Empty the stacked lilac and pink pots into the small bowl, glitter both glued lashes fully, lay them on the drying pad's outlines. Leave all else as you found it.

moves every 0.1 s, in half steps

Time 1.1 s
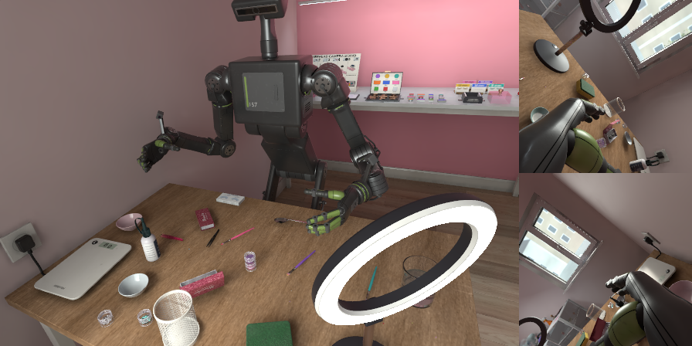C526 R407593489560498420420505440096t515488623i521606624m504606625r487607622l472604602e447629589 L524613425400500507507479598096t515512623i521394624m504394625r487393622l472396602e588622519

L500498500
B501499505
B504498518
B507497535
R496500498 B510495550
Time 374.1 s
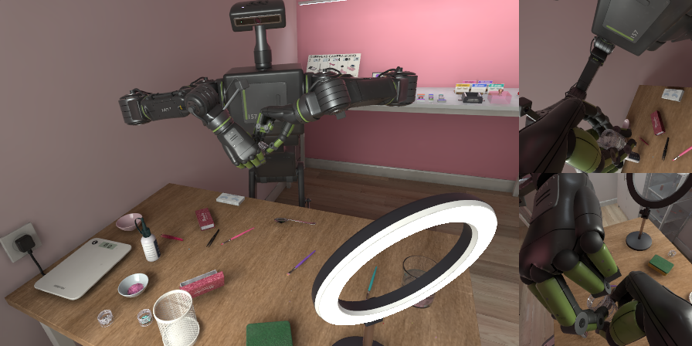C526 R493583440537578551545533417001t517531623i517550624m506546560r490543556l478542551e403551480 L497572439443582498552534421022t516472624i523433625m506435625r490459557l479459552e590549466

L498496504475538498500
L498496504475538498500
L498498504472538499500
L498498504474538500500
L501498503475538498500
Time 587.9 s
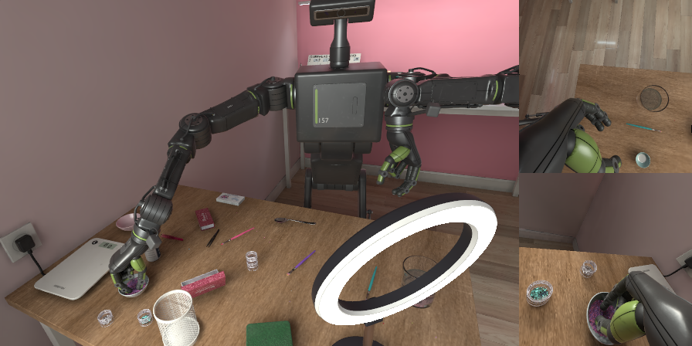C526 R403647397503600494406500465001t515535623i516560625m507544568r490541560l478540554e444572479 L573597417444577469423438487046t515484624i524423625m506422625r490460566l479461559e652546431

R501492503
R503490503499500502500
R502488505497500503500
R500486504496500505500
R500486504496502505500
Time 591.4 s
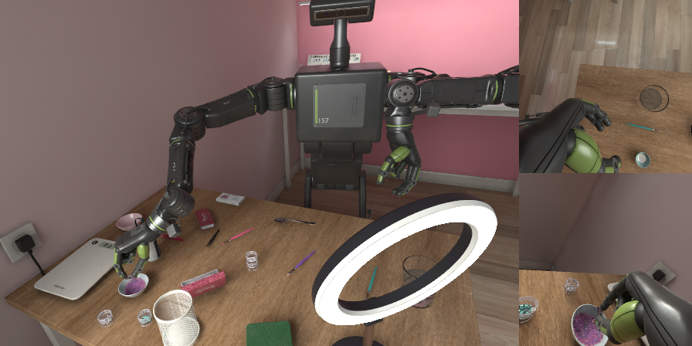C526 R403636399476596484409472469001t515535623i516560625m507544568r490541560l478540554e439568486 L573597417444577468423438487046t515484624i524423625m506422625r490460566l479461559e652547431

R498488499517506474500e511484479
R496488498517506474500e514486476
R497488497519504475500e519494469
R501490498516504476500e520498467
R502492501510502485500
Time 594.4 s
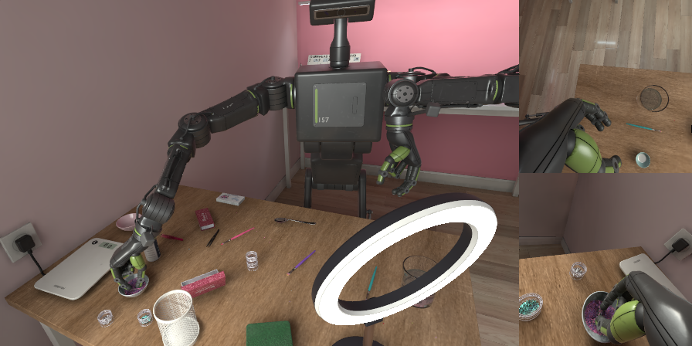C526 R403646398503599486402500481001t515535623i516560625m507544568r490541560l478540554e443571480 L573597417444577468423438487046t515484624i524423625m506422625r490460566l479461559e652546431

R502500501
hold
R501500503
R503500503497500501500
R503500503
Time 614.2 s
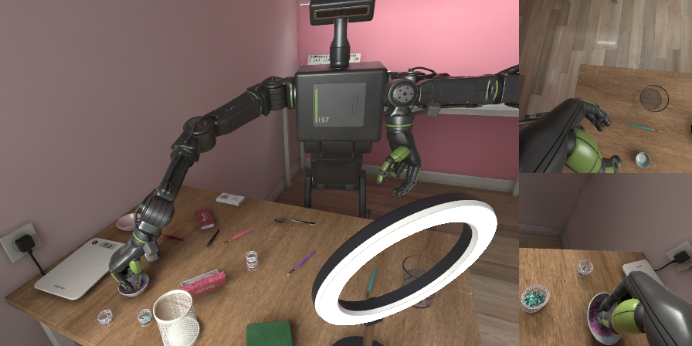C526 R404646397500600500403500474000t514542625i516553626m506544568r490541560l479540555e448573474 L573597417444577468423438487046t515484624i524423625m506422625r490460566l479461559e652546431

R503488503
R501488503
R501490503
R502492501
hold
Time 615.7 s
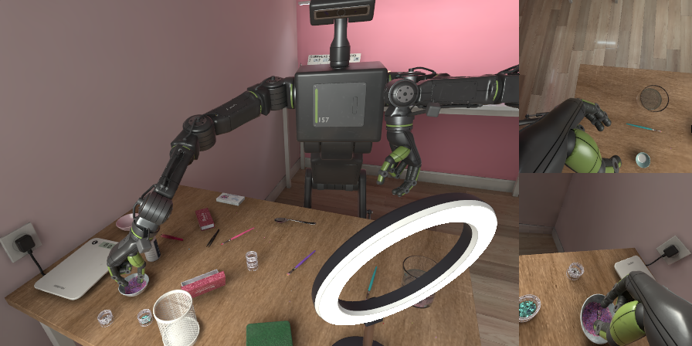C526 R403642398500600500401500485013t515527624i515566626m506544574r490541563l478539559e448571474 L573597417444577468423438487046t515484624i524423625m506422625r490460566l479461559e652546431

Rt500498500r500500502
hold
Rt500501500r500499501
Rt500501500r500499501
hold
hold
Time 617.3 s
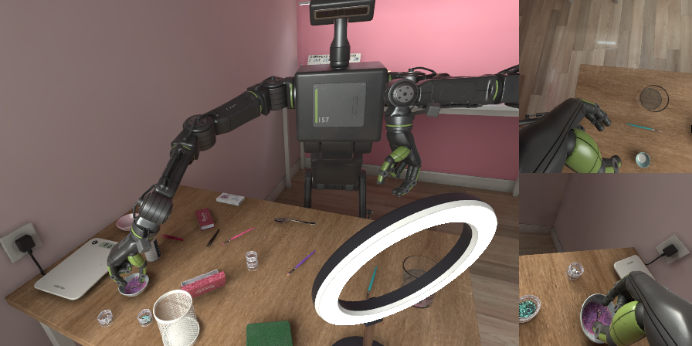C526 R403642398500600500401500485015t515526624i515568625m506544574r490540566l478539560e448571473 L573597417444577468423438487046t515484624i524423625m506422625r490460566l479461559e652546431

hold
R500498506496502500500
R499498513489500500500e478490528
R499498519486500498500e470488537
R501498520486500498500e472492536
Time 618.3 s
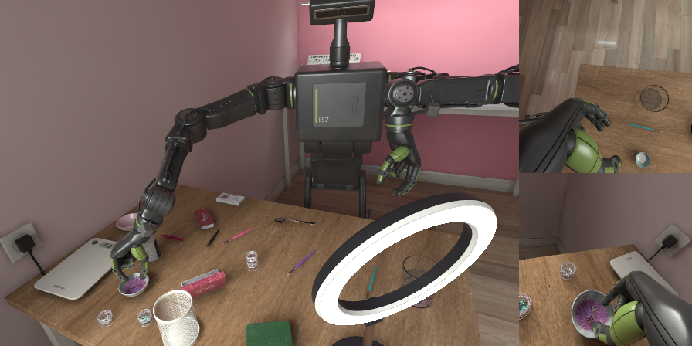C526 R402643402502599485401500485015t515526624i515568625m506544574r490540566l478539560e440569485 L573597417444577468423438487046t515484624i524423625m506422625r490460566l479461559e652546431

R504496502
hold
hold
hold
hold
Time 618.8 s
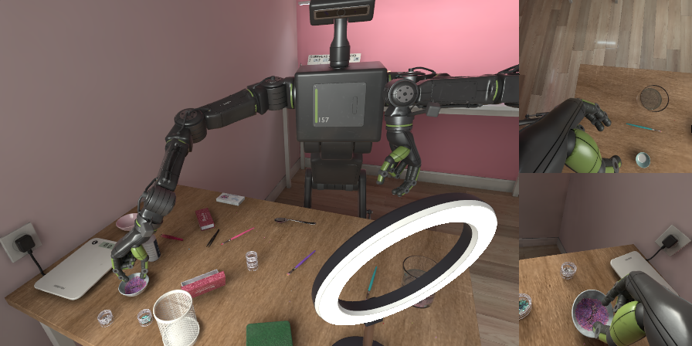C526 R403643402502599485401500485015t515526624i515568625m506544574r490540566l478539560e440569485 L573597417444577468423438487046t515484624i524423625m506422625r490460566l479461559e652546431

hold
hold
hold
hold
hold
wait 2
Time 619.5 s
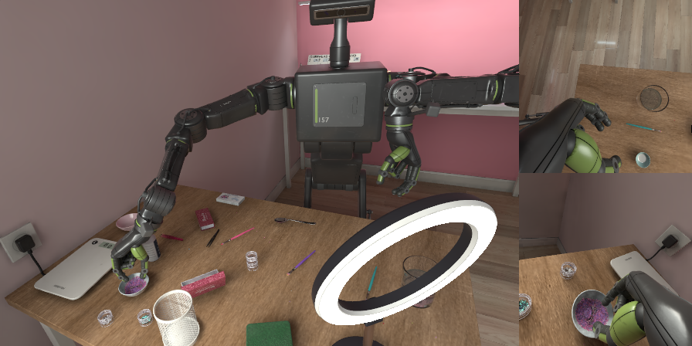C526 R403643402502599485401500485015t515526624i515568625m506544574r490540566l478539560e440569485 L573597417444577468423438487046t515484624i524423625m506422625r490460566l479461559e652546431

hold
hold
hold
hold
hold
hold
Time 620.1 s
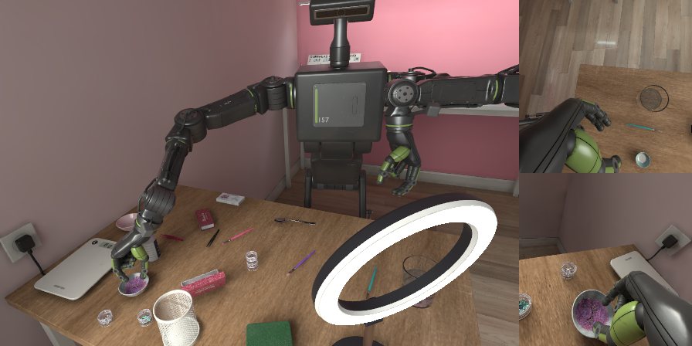C526 R403643402502599485401500485015t515526624i515568625m506544574r490540566l478539560e440569485 L573597417444577468423438487046t515484624i524423625m506422625r490460566l479461559e652546431

hold
hold
hold
hold
hold
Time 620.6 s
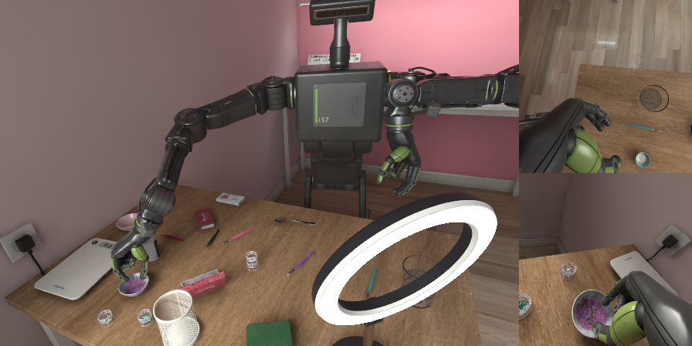C526 R403643402502599485401500485015t515526624i515568625m506544574r490540566l478539560e440569485 L573597417444577468423438487046t515484624i524423625m506422625r490460566l479461559e652546431

hold
hold
hold
hold
hold
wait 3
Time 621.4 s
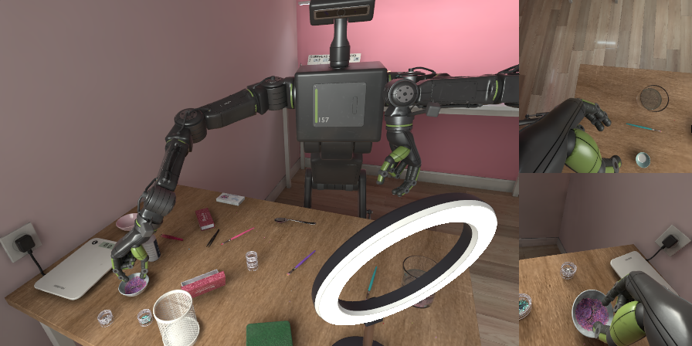C526 R403643402502599485401500485015t515526624i515568625m506544574r490540566l478539560e440569485 L573597417444577468423438487046t515484624i524423625m506422625r490460566l479461559e652546431

hold
R504500495504498502500
R506504490507494503500
R509506489508494501500
R506506490508496501500
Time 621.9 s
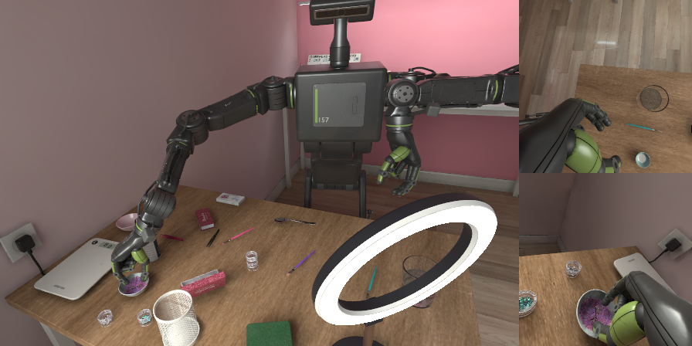C526 R403644401502599488402500483015t515526624i515568625m506544574r490540566l478539560e442570482 L573597417444577468423438487046t515484624i524423625m506422625r490460566l479461559e652546431

hold
hold
hold
hold
hold
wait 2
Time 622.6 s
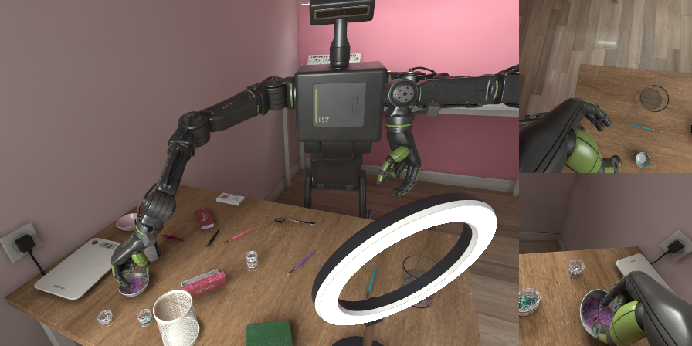C526 R404645400501600491402500481015t515526624i515568625m506544574r490540566l478539560e443571480 L573597417444577468423438487046t515484624i524423625m506422625r490460566l479461559e652546431

hold
hold
hold
hold
hold
hold
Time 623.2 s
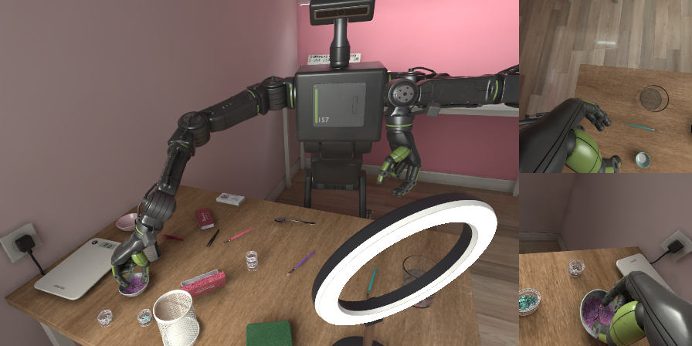C526 R404645400501600491402500481015t515526624i515568625m506544574r490540566l478539560e443571480 L573597417444577468423438487046t515484624i524423625m506422625r490460566l479461559e652546431

hold
hold
R503498499500502500500
R501500498501504498500
R501500498
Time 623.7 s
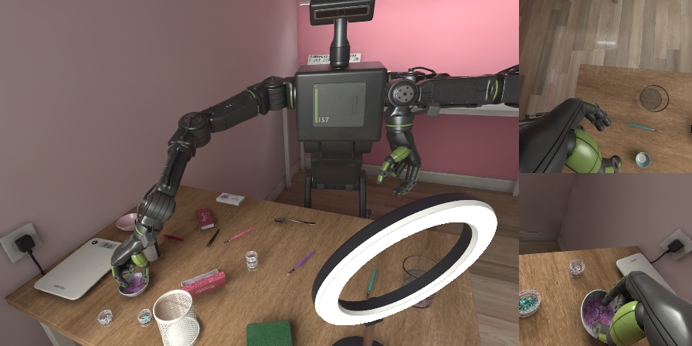C526 R403645400502600492401500483015t515526624i515568625m506544574r490540566l478539560e444571479 L573597417444577468423438487046t515484624i524423625m506422625r490460566l479461559e652546431

R503500499501502498500
R503500499
R502500501
R502500501
R502500501
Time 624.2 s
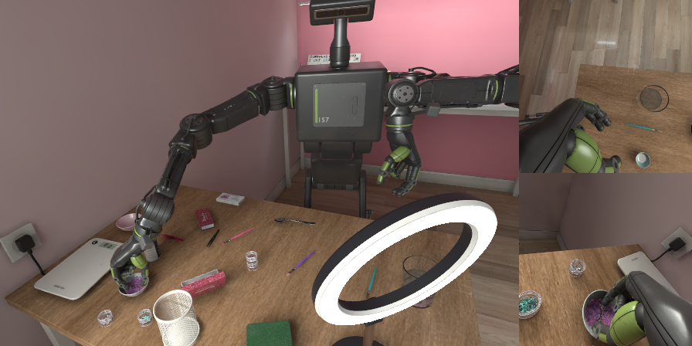C526 R403646399503600492401502484015t515526624i515568625m506544574r490540566l478539560e445572478 L573597417444577468423438487046t515484624i524423625m506422625r490460566l479461559e652546431

hold
hold
Ri500499500
hold
hold
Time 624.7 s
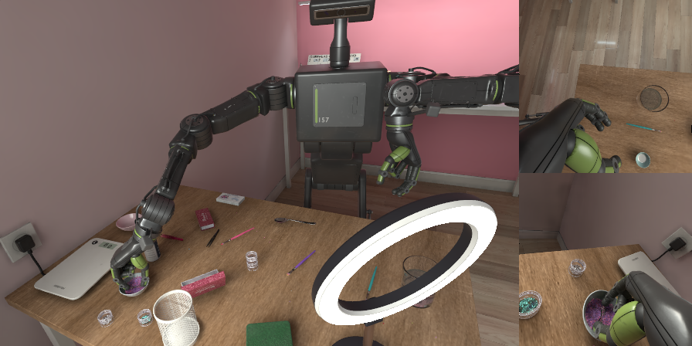C526 R403646399503600492401501484014t515526624i515568625m506544574r490540566l478539560e445572478 L573597417444577468423438487046t515484624i524423625m506422625r490460566l479461559e652546431

hold
hold
hold
hold
hold
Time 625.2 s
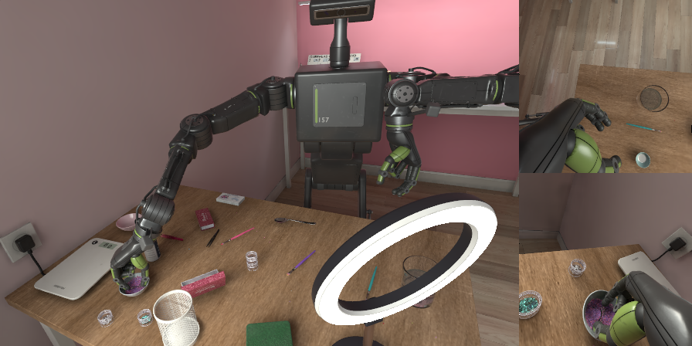C526 R403646399503600492401501484014t515526624i515568625m506544574r490540566l478539560e445572478 L573597417444577468423438487046t515484624i524423625m506422625r490460566l479461559e652546431

hold
hold
hold
hold
hold
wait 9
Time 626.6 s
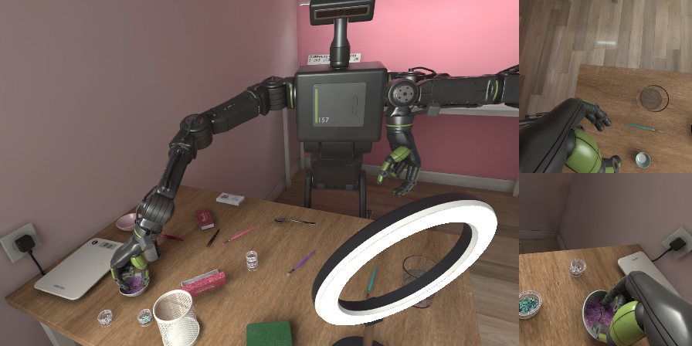C526 R403646399503600492401501484014t515526624i515568625m506544574r490540566l478539560e445572478 L573597417444577468423438487046t515484624i524423625m506422625r490460566l479461559e652546431

hold
hold
hold
hold
hold
hold
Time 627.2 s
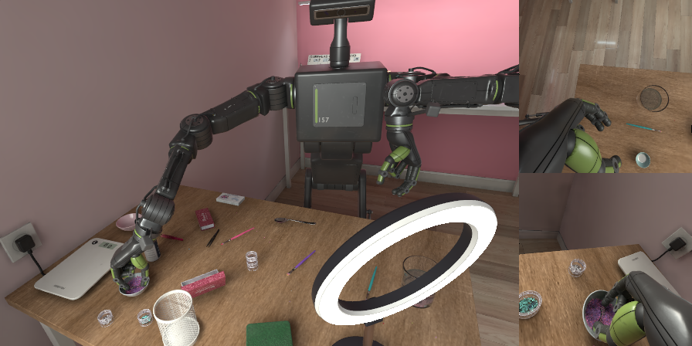C526 R403646399503600492401501484014t515526624i515568625m506544574r490540566l478539560e445572478 L573597417444577468423438487046t515484624i524423625m506422625r490460566l479461559e652546431

hold
hold
hold
hold
hold
hold
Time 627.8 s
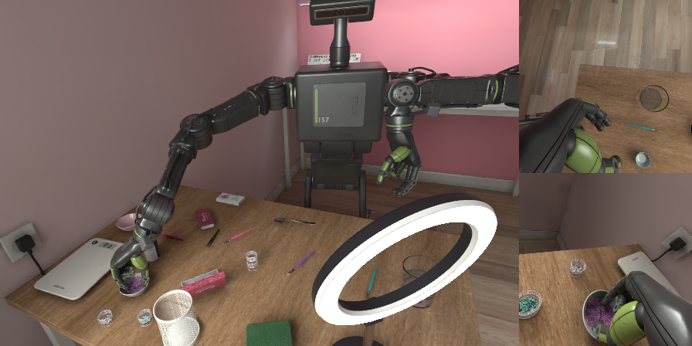C526 R403646399503600492401501484014t515526624i515568625m506544574r490540566l478539560e445572478 L573597417444577468423438487046t515484624i524423625m506422625r490460566l479461559e652546431

hold
hold
hold
hold
hold
hold
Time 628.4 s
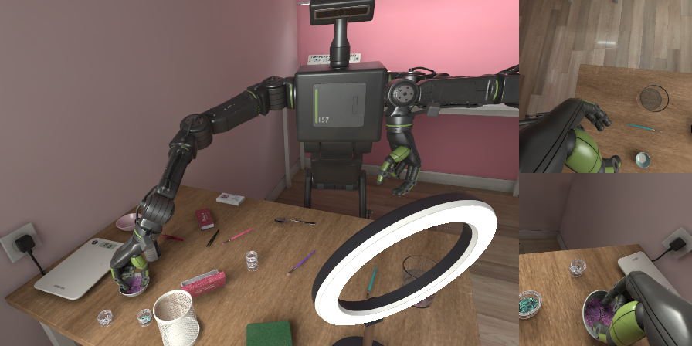C526 R403646399503600492401501484014t515526624i515568625m506544574r490540566l478539560e445572478 L573597417444577468423438487046t515484624i524423625m506422625r490460566l479461559e652546431

hold
hold
hold
hold
hold
hold
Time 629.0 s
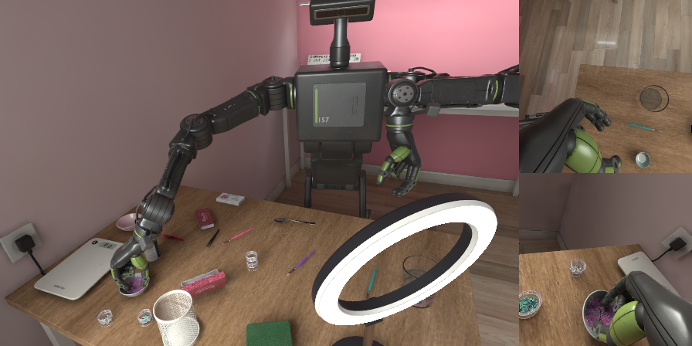C526 R403646399503600492401501484014t515526624i515568625m506544574r490540566l478539560e445572478 L573597417444577468423438487046t515484624i524423625m506422625r490460566l479461559e652546431

hold
hold
hold
hold
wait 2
R503494503501496498500
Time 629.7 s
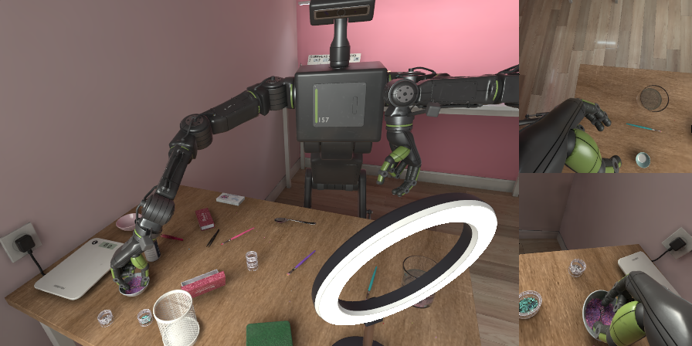C526 R403646399503600492401501484014t515526624i515568625m506544574r490540566l478539560e445572478 L573597417444577468423438487046t515484624i524423625m506422625r490460566l479461559e652546431

R503494503500492496500
R503492503500488494500
R503494503501484492500
R502496501500488494500
hold
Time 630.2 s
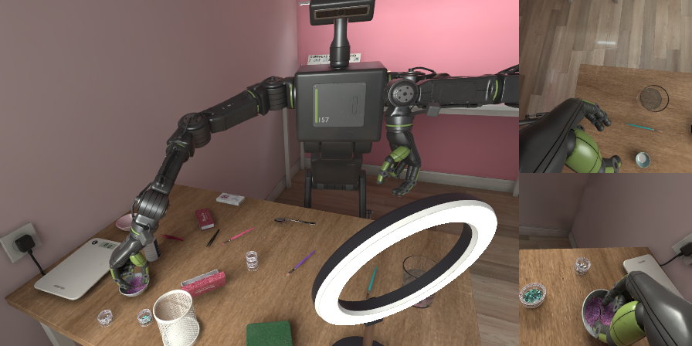C526 R404646399509599493404507473014t515526624i515568625m506544574r490540566l478539560e443571480 L573597417444577468423438487046t515484624i524423625m506422625r490460566l479461559e652546431

hold
hold
R503496503
hold
hold
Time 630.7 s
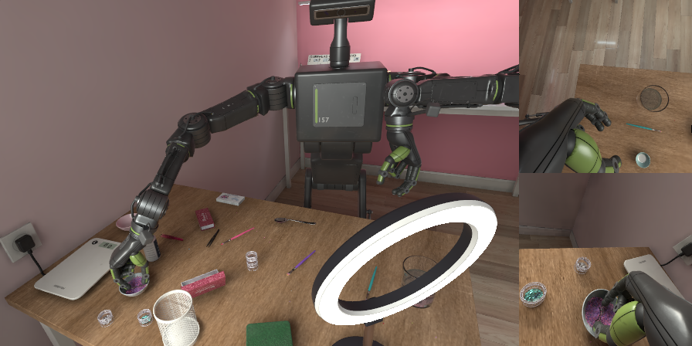C526 R404646399509599493404507473014t515526624i515568625m506544574r490540566l478539560e443571480 L573597417444577468423438487046t515484624i524423625m506422625r490460566l479461559e652546431

hold
R502496501
hold
hold
hold
hold
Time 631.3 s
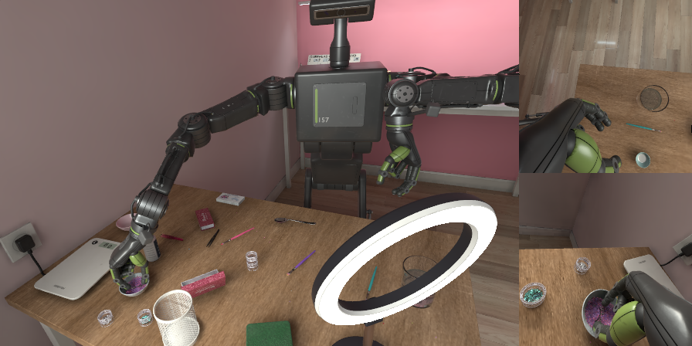C526 R404645399509599493404507473014t515526624i515568625m506544574r490540566l478539560e443571480 L573597417444577468423438487046t515484624i524423625m506422625r490460566l479461559e652546431

hold
hold
hold
hold
hold
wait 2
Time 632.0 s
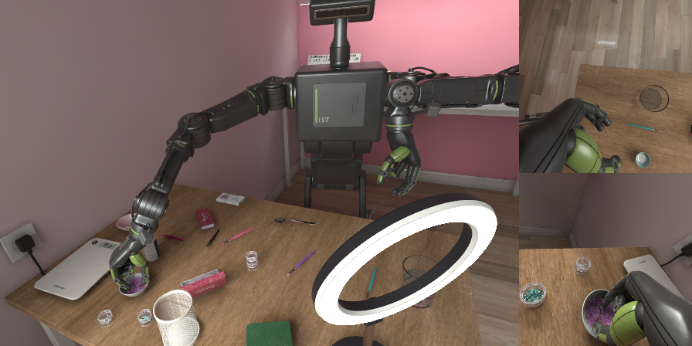C526 R404645399509599493404507473014t515526624i515568625m506544574r490540566l478539560e443571480 L573597417444577468423438487046t515484624i524423625m506422625r490460566l479461559e652546431

hold
hold
hold
hold
hold
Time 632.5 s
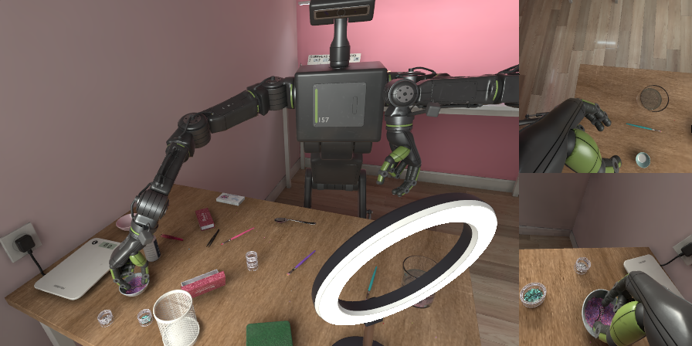C526 R404645399509599493404507473014t515526624i515568625m506544574r490540566l478539560e443571480 L573597417444577468423438487046t515484624i524423625m506422625r490460566l479461559e652546431

hold
hold
hold
hold
hold
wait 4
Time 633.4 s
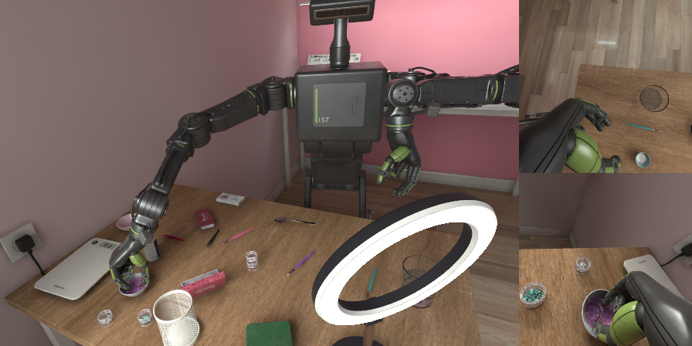C526 R404645399509599493404507473014t515526624i515568625m506544574r490540566l478539560e443571480 L573597417444577468423438487046t515484624i524423625m506422625r490460566l479461559e652546431

hold
hold
hold
hold
hold
hold
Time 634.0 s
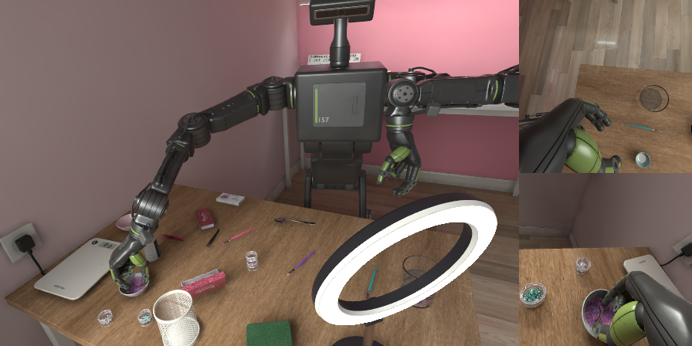C526 R404645399509599493404507473014t515526624i515568625m506544574r490540566l478539560e443571480 L573597417444577468423438487046t515484624i524423625m506422625r490460566l479461559e652546431

hold
hold
R502498501
R504500502500502500500
R504500502
R501500503
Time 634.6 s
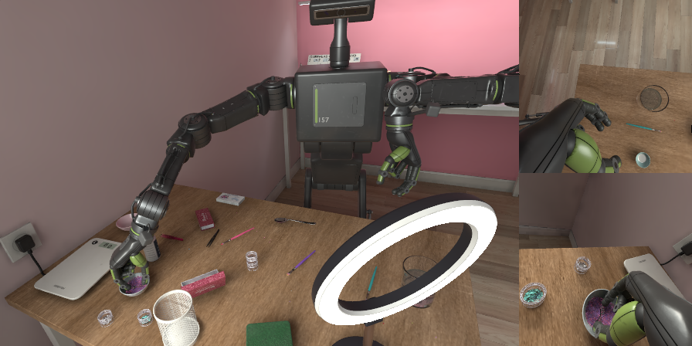C526 R404646399509599493404507474014t515526624i515568625m506544574r490540566l478539560e443572480 L573597417444577468423438487046t515484624i524423625m506422625r490460566l479461559e652546431

R501500503499500502500t500500501
R502498501498502504500
R500496500500502504500
R499496502500500504500
R499496502498500506500
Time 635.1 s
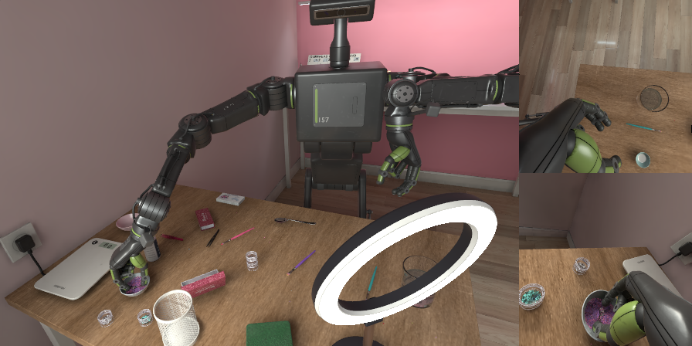C526 R403646399507600493403505475014t515526625i515568625m506544574r490540566l478539560e444572480 L573597417444577468423438487046t515484624i524423625m506422625r490460566l479461559e652546431

hold
R499496502498502504500
hold
hold
hold
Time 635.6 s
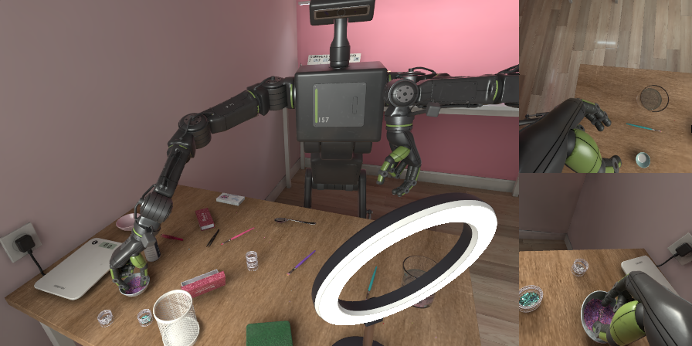C526 R403646399504600492403502476014t515526625i515567625m506544574r490540566l478539560e443572480 L573597417444577468423438487046t515484624i524423625m506422625r490460566l479461559e652546431

R502498501499500502500
hold
R501496503
R501496503
hold
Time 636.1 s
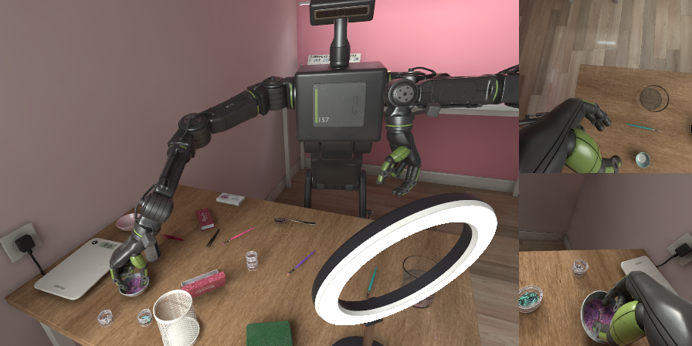C526 R403646399503600492403501476014t515526625i515567625m506544574r490540566l478539560e443572480 L573597417444577468423438487046t515484624i524423625m506422625r490460566l479461559e652546431

hold
hold
hold
hold
hold
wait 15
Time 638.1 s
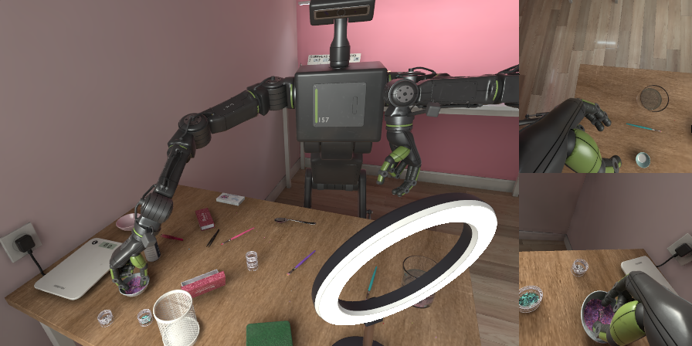C526 R403646399503600492403501476014t515526625i515567625m506544574r490540566l478539560e443572480 L573597417444577468423438487046t515484624i524423625m506422625r490460566l479461559e652546431

hold
hold
hold
hold
hold
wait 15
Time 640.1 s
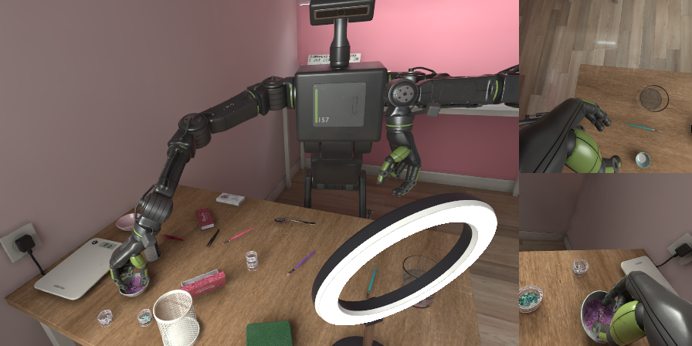C526 R403646399503600492403501476014t515526625i515567625m506544574r490540566l478539560e443572480 L573597417444577468423438487046t515484624i524423625m506422625r490460566l479461559e652546431

hold
hold
hold
hold
hold
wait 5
